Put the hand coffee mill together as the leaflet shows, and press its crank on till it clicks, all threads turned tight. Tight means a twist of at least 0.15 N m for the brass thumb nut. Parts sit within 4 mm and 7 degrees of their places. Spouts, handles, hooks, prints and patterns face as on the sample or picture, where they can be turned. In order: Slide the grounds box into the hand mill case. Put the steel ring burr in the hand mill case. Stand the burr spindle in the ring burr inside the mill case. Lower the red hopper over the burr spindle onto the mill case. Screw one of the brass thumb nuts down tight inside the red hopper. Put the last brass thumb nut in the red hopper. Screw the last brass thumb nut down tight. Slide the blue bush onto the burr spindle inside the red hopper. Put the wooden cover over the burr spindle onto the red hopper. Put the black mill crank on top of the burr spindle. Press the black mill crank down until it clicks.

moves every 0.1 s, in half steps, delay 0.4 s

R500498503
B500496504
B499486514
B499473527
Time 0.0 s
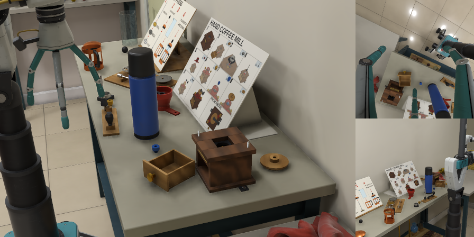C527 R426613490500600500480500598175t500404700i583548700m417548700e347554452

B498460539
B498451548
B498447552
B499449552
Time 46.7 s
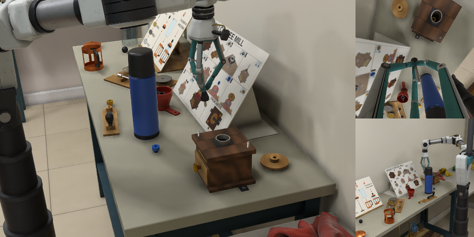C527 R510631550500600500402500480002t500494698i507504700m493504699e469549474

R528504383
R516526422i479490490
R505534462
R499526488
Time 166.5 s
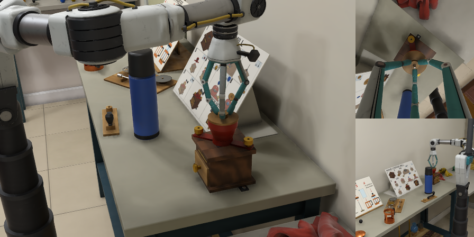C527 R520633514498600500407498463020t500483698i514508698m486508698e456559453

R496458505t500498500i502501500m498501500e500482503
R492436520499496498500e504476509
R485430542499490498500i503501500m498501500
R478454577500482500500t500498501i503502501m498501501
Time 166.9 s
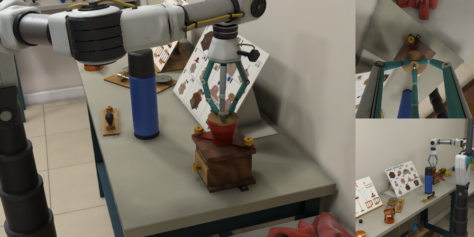C527 R520633514498600500407498463024t500481698i515509699m484509699e456559453

R470488607500474500500
R463516628498470501500t500498501m498501501
R462528637500468500500
R461532640500468500500i501500500m499500500e546492573
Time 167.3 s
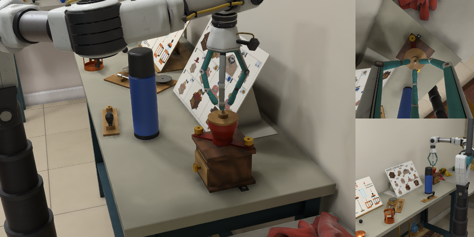C527 R519625516498600499408498461029t500479698i517510699m482511699e456555455

R460532638503466500500e545492578
R460532638503466500500e543492582
R460532638503466500500
R460534638502468499500
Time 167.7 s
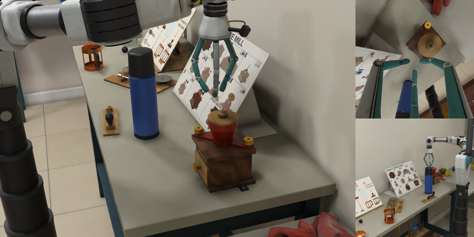C527 R514626537498600498416498446034t500477700i520512699m480512700e465552467

R460532638502466499500
R458534635502466499500
R452534634502464499500
R441536629502464499500e524512600
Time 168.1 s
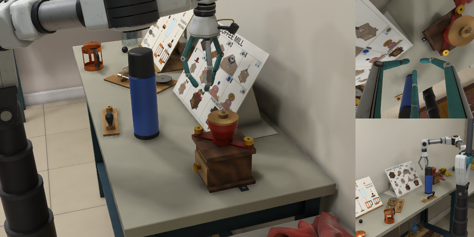C527 R508632559498600499428498431034t500477700i520512699m479512700e472551482

R432538623502462499500e518510599
R417538612502460499500
R404542599502458499500
R389542583503458500500
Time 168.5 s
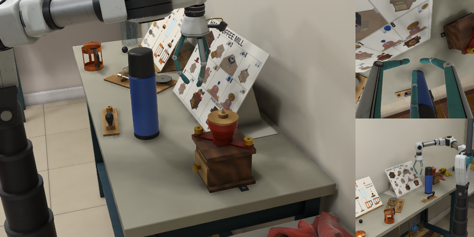C527 R503637578499600499440498420034t500477700i520512699m479512700e477552496

R378542566503456500500
R368542546501458502500
R363540528500458500500
R359536508500462500500e500508532
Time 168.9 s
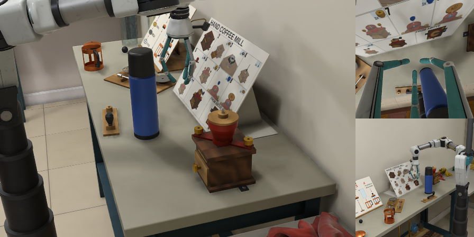C527 R489644599500600499462499408034t500477700i520512699m479512700e480554515

R357536495502464499500e500504524
R356534483500466500500e500504524
R357534481500466500500e499506533
R359536477500466500500
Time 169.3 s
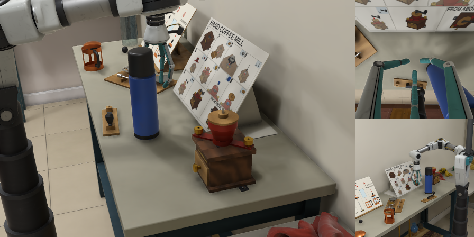C527 R469651607500600499485499401034t500477700i520512699m479512700e480556523

R370538479500470500500
R401542481500476500500
R436544489
R469534495
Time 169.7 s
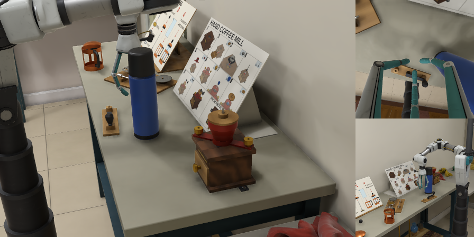C527 R449656605500600499502499400034t500477700i520512699m479512700e480557527

R486520498500498503500
hold
hold
hold
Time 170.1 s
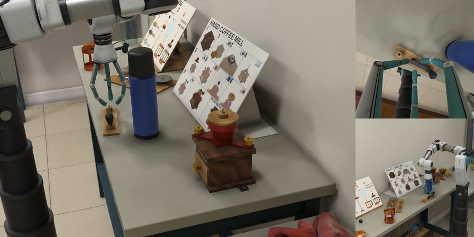C527 R432663602501600500516500401034t500477700i520512699m479512700e479559534

R498498501
hold
hold
R498500501
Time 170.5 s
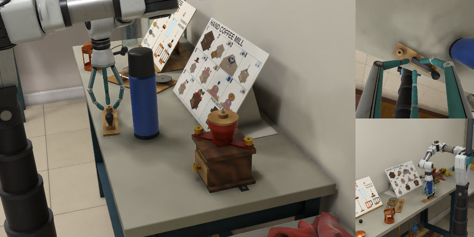C527 R430666601500600500517500402034t500477700i520512699m479512700e479562535

hold
hold
R498498501
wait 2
R497510502
R497524502500500497500
R496538501
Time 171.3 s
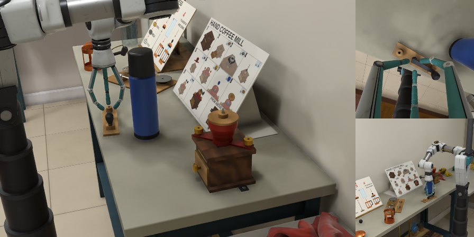C527 R430666601500600500517500402034t500477700i520512699m479512700e479562535

R497540502
R497534502
R497526502
hold
hold
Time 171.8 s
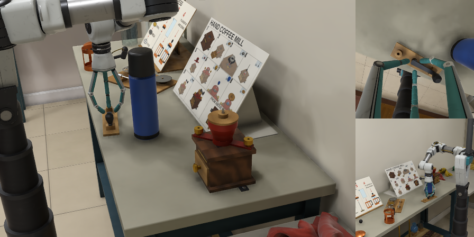C527 R430670601501600500517500401034t500477700i520512699m479512700e479563536

hold
hold
hold
hold
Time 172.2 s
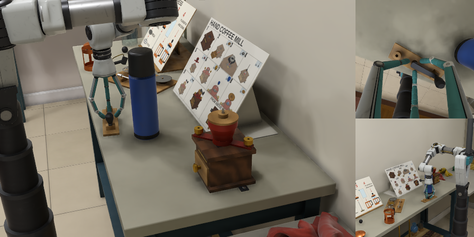C527 R430674602501600500517500401034t500477700i520512699m479512700e479567537

R496498501
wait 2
Rt500506500i495497500m505497500
Rt500511500i490495500m510494500
Rt500504499i495497499m506497499
Rt500511496i485491494m515491494
Rt500519492i476486489m524486488
Rt500523491i471484486m529484486
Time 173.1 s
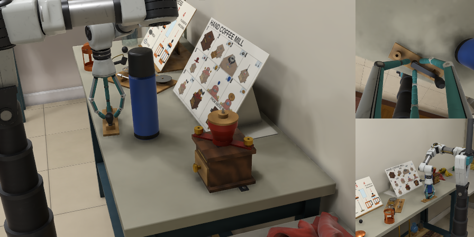C527 R430674602501600500517500402023t500483700i516509700m484509700e479567537

R497488500
R497470500
R497438500i472483486e502460482
R498404501i471483486e499436478
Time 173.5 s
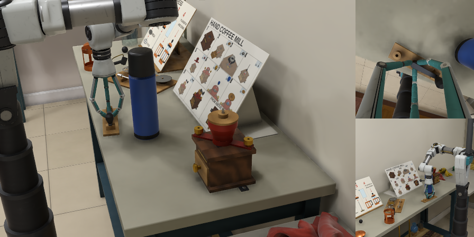C527 R430674602501600500517500402015t500487698i512507698m488507698e479567537

R497374502
R496358501
R496354501t500520493i472481486m529485486
R497354500
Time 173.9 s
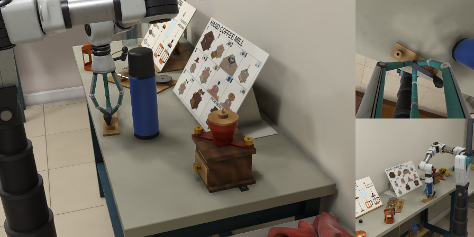C527 R430669601501600500517500401014t500487697i512508698m488506698e479565536

R497354500
R499352498e484424460
R504352495e482428457
R511354488e482434447
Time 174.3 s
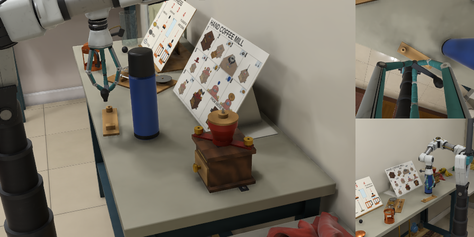C527 R430647601501600500517500401014t500487697i512508698m488506698e478552532

R522360475e485446433
R536366460e485456420
R551380447498498501500e487468404
R567396431t500519493i472481485m529486486
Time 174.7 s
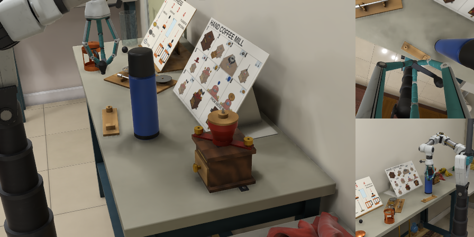C527 R431621601501600500517500401014t500487697i512508698m488507698e475537525

R580420419498496501500
R591440410
R596462403499496498500
R598482399499496498500
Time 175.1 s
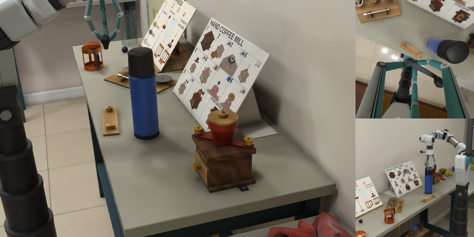C527 R439601593500600500518500402014t500487697i512508698m488507698e472531511

R600496398499496498500e479544383
R601506397497496500500e474546386
R601508397497496500500e471546396
R601510397497496500500e468546403
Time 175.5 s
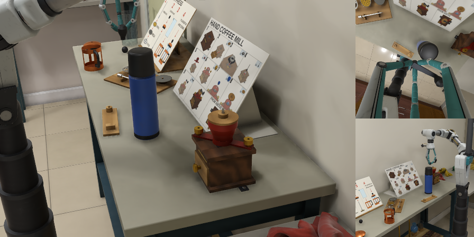C527 R452593580500600501520501402014t500487697i512508698m489507698e471533496

R600510398499496498500e467546411
R600512398499496498500e465542419
R600512398499496498500e466538431
R601512397499496498500
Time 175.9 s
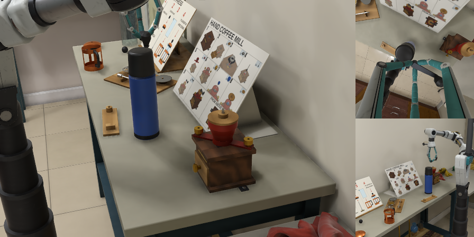C527 R471595561499600500522500403014t500487697i512507698m489507698e466542475

R601512397499496498500
R601510397499496498500
R600514398499496498500
R599518401
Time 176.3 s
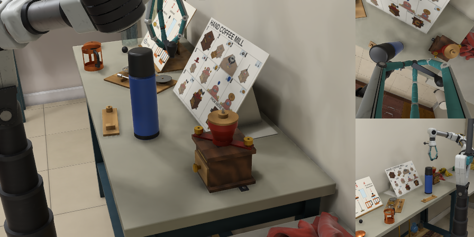C527 R488597544500600501524501403014t500487697i513507698m489507698e461548463

R591534407499496498500
R583554417e484518477
R565576432e489526481
R546596451e490528482
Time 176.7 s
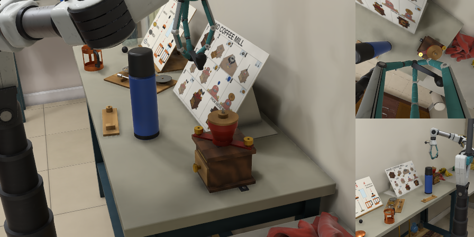C527 R503599529499600501526501404014t500487697i513507698m489507698e458552458

R527598469499498498500
R513588484
R504562495t500519494i470482485m529486487
R497534500499500498500
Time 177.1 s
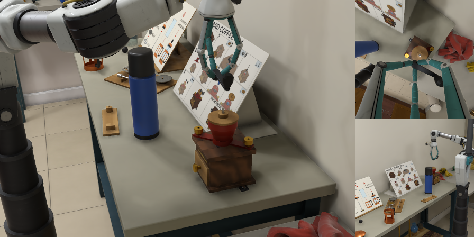C527 R518611515499600501528501404014t500487697i513507698m489507698e456557454

hold
hold
R497496502
hold
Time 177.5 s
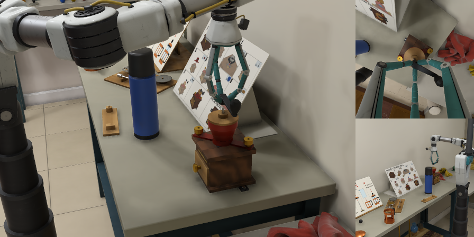C527 R520623513499600501529501404014t500487697i513507698m489507698e455560452

hold
hold
R495494503
hold
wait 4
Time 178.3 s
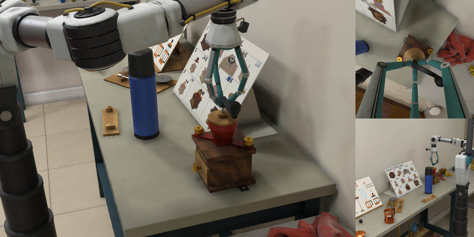C527 R520624513500600500528500404014t500487698i513507698m489507698e455560452

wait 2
R496500505492500496500
R497504510484500491500
R497508510
R496512508
R497514502t501518494i469483484
R497514500
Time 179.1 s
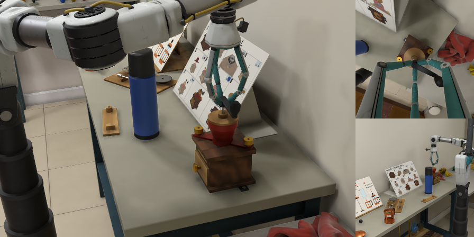C527 R520624513501600497528497404014t500487698i513507698m489507698e456560453

R497512500
R497510502
hold
hold
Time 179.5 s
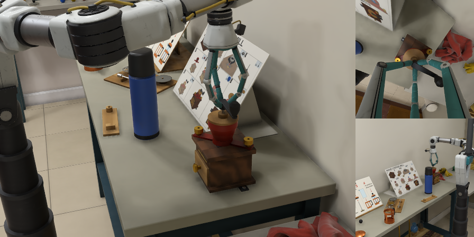C527 R520626514503600494528493404014t500487698i512508698m489507698e456560454

Rt501518494i469482484m529487487
hold
hold
hold
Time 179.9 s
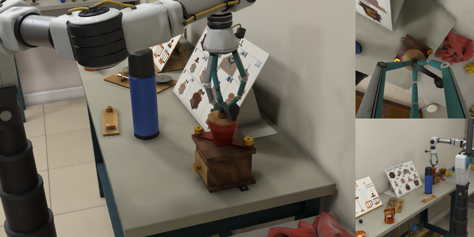C527 R520628514503600494528493404014t500487698i512508698m489507698e456561454

R497498500
hold
hold
R497498500500496500500
R497498500500494500500
R496498501500494500500
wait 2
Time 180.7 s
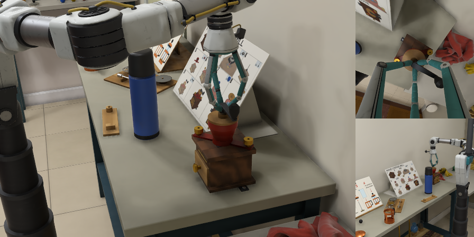C527 R520628514503600494528493404014t500487698i512507698m489507698e456561454

hold
Rt500509497i484490493m515494494
Rt500499500i500500501m500500501
Ri501500500m499500500
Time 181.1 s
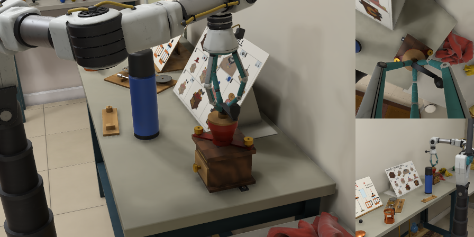C527 R520628514503600494531493405014t500487698i512507698m489507698e456561454

Rt500499500i501501500m499501500
Rt500499500i501501499m499501499
Rt500498500i502501500m498501500
Rt500491500i506504500m492505500
Rt500491501
Rt500494501i505503500
Ri502501501m498501501
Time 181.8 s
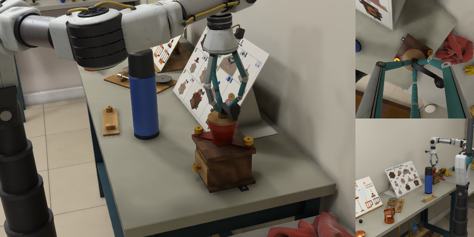C527 R520628514503600494531493405020t500484698i515509699m486508699e456561454

R498490501
R498478501
R499468496
R501466487504498502500
R506474477508500504500
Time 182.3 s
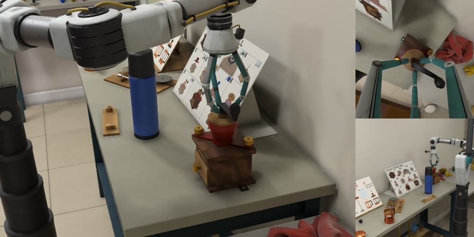C527 R520628514503600494531493405037t500475699i521513699m479513699e456561454

R509488467511500505500
R509502467511500505500
R504514478
R500520490
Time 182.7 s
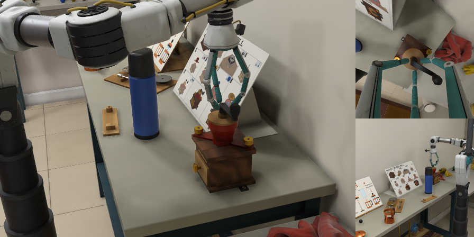C527 R520625513503600494532493405038t500475699i522513700m478513700e456560453

R497524500
R497530500t500500501
R499536498
R499542496
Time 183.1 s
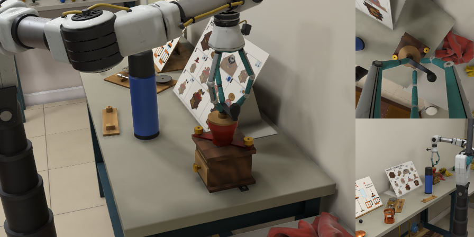C527 R522624508500600500532500405038t500475699i522513700m478513700e454561451

R500550493t500495503
R501552492t500493504
Rt500491505
Rt500489506
